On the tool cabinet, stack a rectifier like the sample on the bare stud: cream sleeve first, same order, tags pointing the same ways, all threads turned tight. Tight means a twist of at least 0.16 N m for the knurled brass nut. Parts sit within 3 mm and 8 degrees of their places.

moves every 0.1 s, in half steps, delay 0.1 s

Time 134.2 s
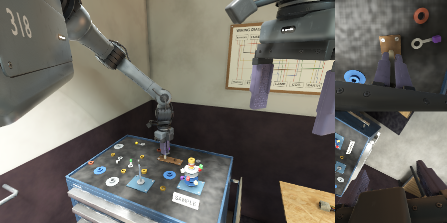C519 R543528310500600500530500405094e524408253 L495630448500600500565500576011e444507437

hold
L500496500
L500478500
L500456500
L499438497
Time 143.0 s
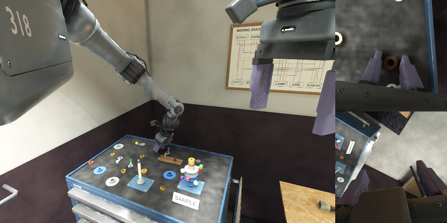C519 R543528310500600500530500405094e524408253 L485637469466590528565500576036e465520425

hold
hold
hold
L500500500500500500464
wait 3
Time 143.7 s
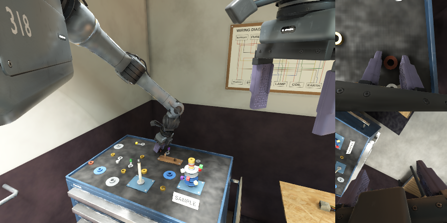C519 R543528310500600500530500405094e524408253 L485637469466590529565500576029e465520425

hold
hold
L499490496
L497472489500496500500
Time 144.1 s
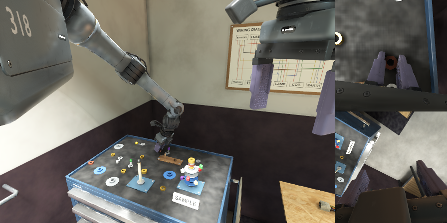C519 R543528310500600500530500405094e524408253 L485637469466590529565500576025e465520425

L492458468500488500500
L483450437500480500500
L476448414498472499500
L471448402497468501500
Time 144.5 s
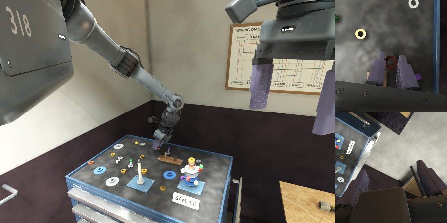C519 R543528310500600500530500405094e524408253 L482628459464590525556499583025e457514431

L471448398499466502500e475474517
L472450394499464502500e490466518
L472450394497464501500e501458517
L472450394497464501500e503454516
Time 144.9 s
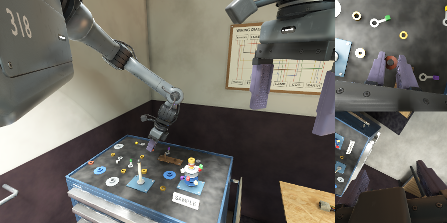C519 R543529310500600500530500405094e524409253 L476616437459590515533499594024e451508436

L471452396499466502500e508454513
L471454398499466502500e509462509
L475462405497468501500e511470506
L478476421497472501500e514478503
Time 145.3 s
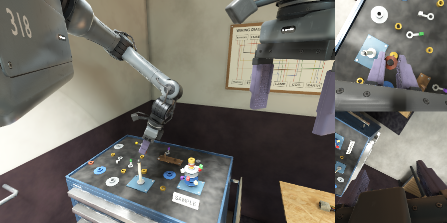C519 R543528310500600500530500405094e524408253 L470606414457590504508499600024e452498439

L485494442499480502500e515488501
L492508466499490502500
L497510484498496499500
L497506495498498499500
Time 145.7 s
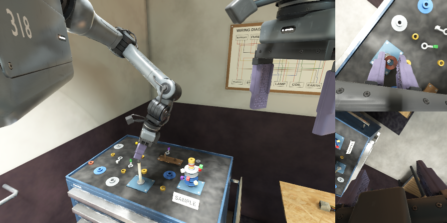C519 R543528310500600500530500405094e524409253 L468605403456590499496500600024e455496439

hold
hold
hold
L500508500502500488500
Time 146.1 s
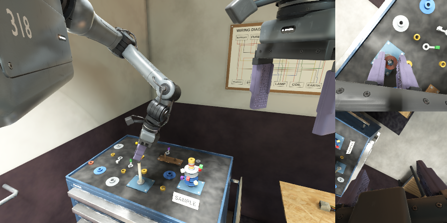C519 R543528310500600500530500405094e524409253 L467605403456590498496500600024e454496439

L498518499501500477500
L494520500502498475500
L496518499501494477500
L499516497501488485500
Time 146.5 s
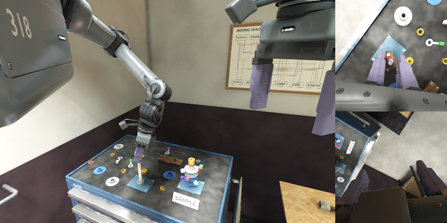C519 R543528310500600500530500405094e524409253 L467609403470595499494500600024e447495440

L498512499499480496500
L503506499499472502500
L506502500499466502500
L510502501500464500500
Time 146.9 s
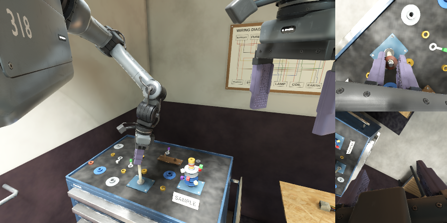C519 R543528310500600500530500405094e524409253 L467611403474596494477500597025e442494441

L508500501500464500500
L508502501498464506500
L508502501494468513500
L504502499488476517500
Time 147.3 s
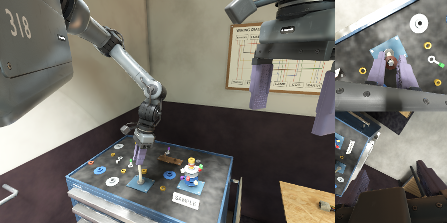C519 R543529310500600500530500405094e524409253 L468611403472595485452500588025e441494441

L502504501487484519500e531508496
L502502501491492514500
hold
L500500500
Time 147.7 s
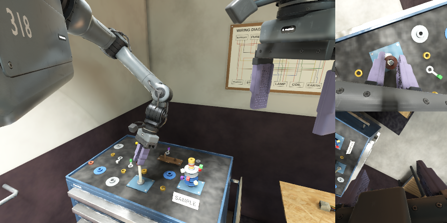C519 R543528310500600500530500405094e524408253 L468612403463590475443500582025e446496440

hold
L500504500
L500522500
L498544499
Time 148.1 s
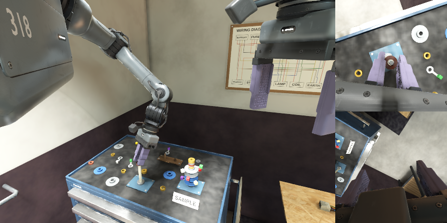C519 R543529310500600500530500405094e524408253 L468613403464590475443500582025e447496440

L498560499
L498568499
L500566500
L500556500
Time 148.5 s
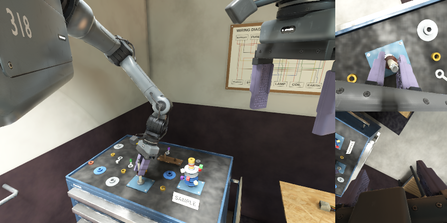C519 R543528310500600500530500405094e524408253 L468626402464590475443500582025e451503437

L500538500
L500524500e515510492
L500512500
hold
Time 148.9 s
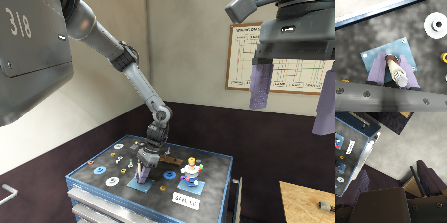C519 R543528310500600500530500405094e524408253 L468634402464590475443500582025e455509434

hold
L502500501500500500510
hold
hold
hold
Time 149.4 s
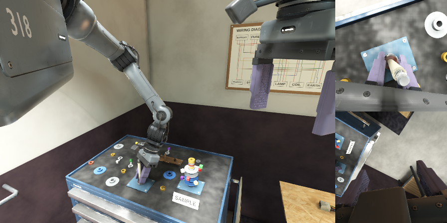C519 R543529310500600500530500405094e524408253 L468634403464590475443500582030e456509434

hold
hold
L498488499
L498468499
L501442503
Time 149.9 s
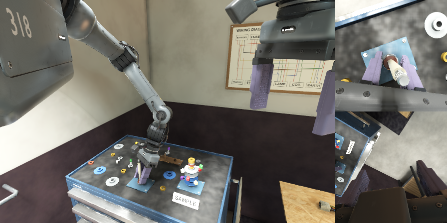C519 R543528310500600500530500405094e524408253 L468633402464590475443500582035e455508435

L502414501
L500402500
L499410502500500500500
L505430510501498498500
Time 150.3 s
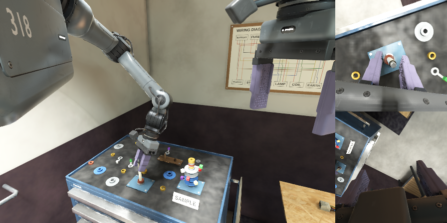C519 R543528310500600500530500405094e524408253 L468616403464590475443500582035e448499439

L511456523501492498500
L521486545504486495500
L534516570509478491500
L542534588513472487500
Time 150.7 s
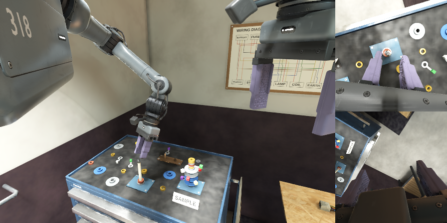C519 R543528310500600500530500405094e524408253 L471606408468591475438500579035e441492441

L548542598513470487500e509502499
L548544602515470488500
L549544605515470486500
L546546604517468487500
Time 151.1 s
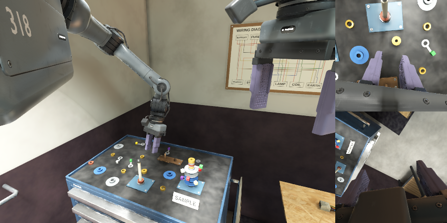C519 R543528310500600500530500405094e524408253 L481614429482596479422499563035e443493441

L546546604518468489500
L548544604518470491500
L546542604520470492500
L541540592517472493500
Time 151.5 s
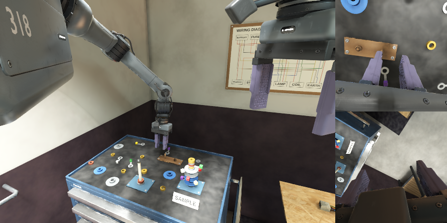C519 R543529310500600500530500405094e524408253 L491624452494599488410500543035e450500438

L534534575515478494500
L526524555512484496500
L513516536509488499500
L508508520504494499500
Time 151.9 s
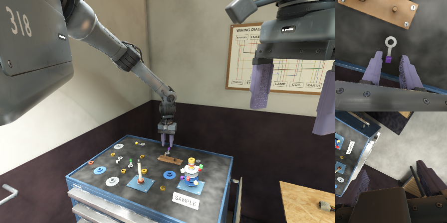C519 R543528310500600500530500405094e524408253 L499631469499600498404500527035e460509433

L504504506503498499500
hold
hold
L500500500
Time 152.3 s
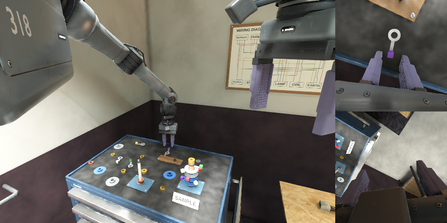C519 R543528310500600500530500405094e524408253 L500632472500600500403500524035e462511431

L500508500500500500487
L502524501
L503532497e527526477
L503526497e521522482
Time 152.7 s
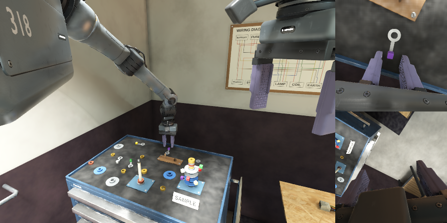C519 R543529310500600500530500405094e524408253 L500635472500600500403500523032e464514429

L501514503
hold
hold
hold
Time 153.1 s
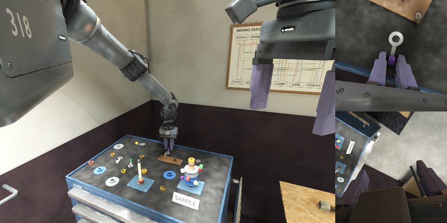C519 R543528310500600500530500405094e524408253 L500639472500600500403500524022e467517426

hold
L500500500500500500479
hold
hold
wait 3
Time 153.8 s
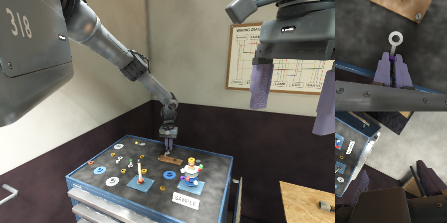C519 R543528310500600500530500405094e524408253 L500638472500600500403500524011e467517426

L498498499500502500500
L496484494500512500500
L490470486500528500500
L482462473500552500500
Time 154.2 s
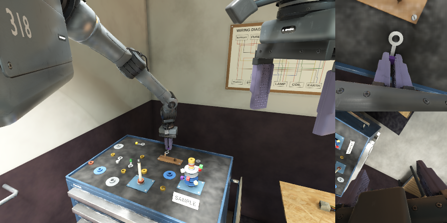C519 R543528310500600500530500405094e524409253 L500636471500600500405500530011e465515428

L475464456498576499500
L471470448497588501500
L469476448499592502500e467450523
L470476446500594500500
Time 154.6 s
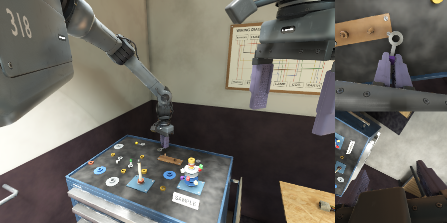C519 R543529310500600500530500405094e524409253 L494629462500600500437500578011e453502437

L469476448498596499500
L467478447497596501500
L470476446499594502500
L471476446500594500500
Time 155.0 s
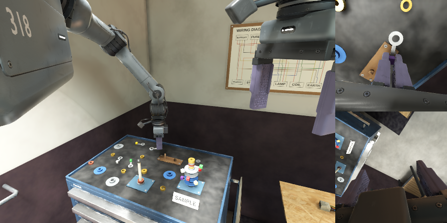C519 R543529310500600500530500405094e524408253 L487624450500600500505500600011e445493441

L471476448500596500500e450484504
L468476449500596500500
L466478449499594502500
L471476448500594500500
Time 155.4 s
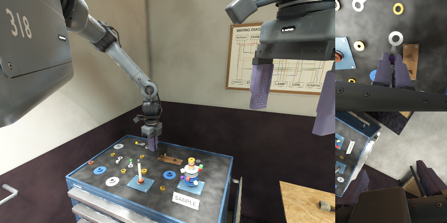C519 R543529310500600500530500405094e524409253 L480618438500600500570500571011e436489442

L469476448498596499500
L467476447497596501500
L471478448500594500500
L471478448500596500500
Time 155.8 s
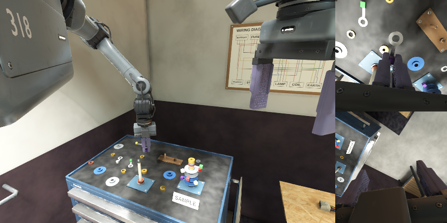C519 R543528310500600500530500405094e524409253 L473613426500600500600500506011e428486442

L469476448500596500500
L469476448500594500500
L469478448500594500500
L471482448500594500500
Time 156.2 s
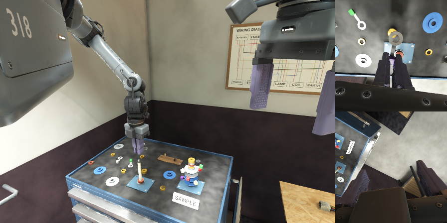C519 R543528310500600500530500405094e524409253 L466607415500600500579500438011e421484441

L472484451500590500500
L476492458500578500500
L479500468499562502500
L486506479497540501500
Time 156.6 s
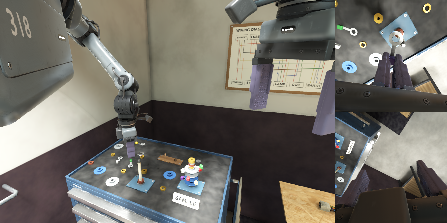C519 R543529310500600500530500405094e524409253 L461605405500600501527500404011e418483440

L492510487498522499500
L496508492500510500500
hold
hold
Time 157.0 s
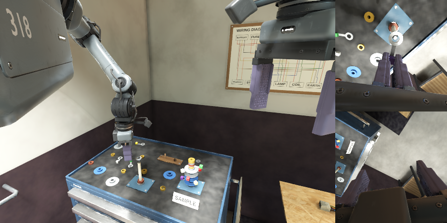C519 R543528310500600500530500405094e524409253 L459606402500600500511500401011e419484440

L499500502
hold
hold
L502504501499500510500
L502508501497500522500
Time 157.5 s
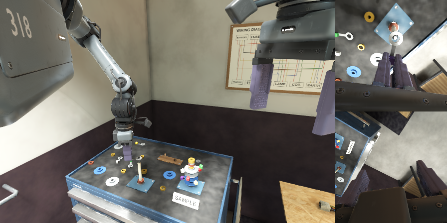C519 R543529310500600500530500405094e524408253 L459606402498600500512500401011e419484440

L506510502497502527500
L504510501499506523500
L501510503500512513500
L500508506501520504500
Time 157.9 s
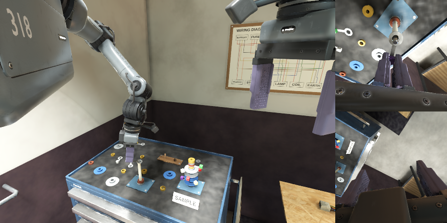C519 R543528310500600500530500405094e524408253 L460609402482598498508500400011e432489442

L496506511499528502500
L494502513500534500500
L491502514500536500500
L494502513501536498500
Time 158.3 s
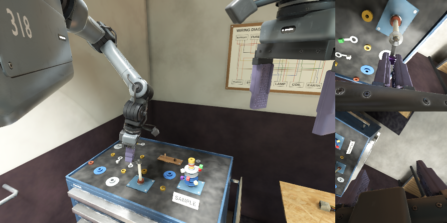C519 R543528310500600500530500405094e524408253 L459610405481598503486500401011e434490442

L496504513498534493500
L496510511496532488500
L499514508492524480500
L501514504489516477500
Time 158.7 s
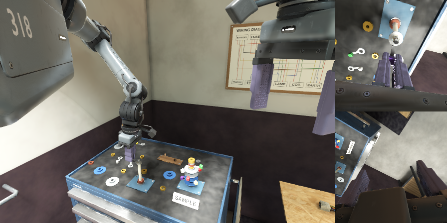C519 R543528310500600500530500405094e524409253 L459611407491599504462500408011e429489441

L501508503492508485500
hold
hold
hold
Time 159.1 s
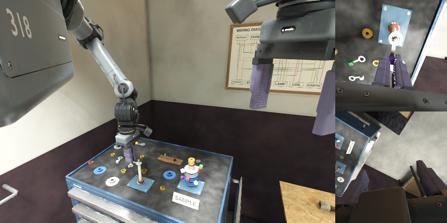C519 R543528310500600500530500405094e524409253 L460613408500600500457500410011e421486441

L502520501
L502544501
L503558499
L500562500
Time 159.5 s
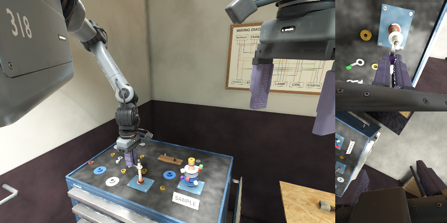C519 R543528310500600500530500405094e524409253 L460619408500600500457500410011e425489441

L500560500
L500550500
L500534500e515526494
L500520500e501516496
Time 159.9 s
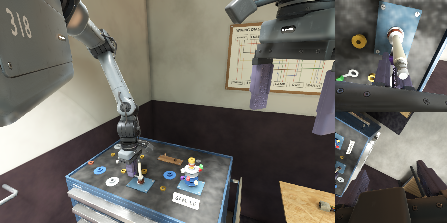C519 R543528310500600500530500405094e524408253 L460631408500600500457500410011e433496440

hold
L500502500
hold
L500500500
L500500500500500500528
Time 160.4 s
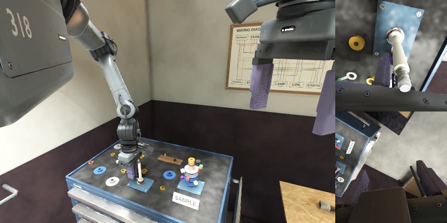C519 R543528310500600500530500405094e524408253 L460633408500600500457500410011e434499440

hold
hold
hold
hold
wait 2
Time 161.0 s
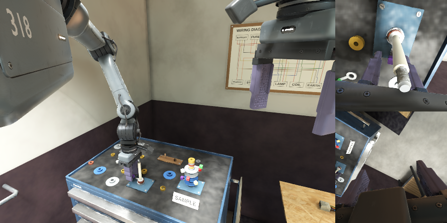C519 R543528310500600500530500405094e524409253 L460633408500600500457500410039e434499440

hold
L502496501
L502476501
L502450501
L506416502499500497500
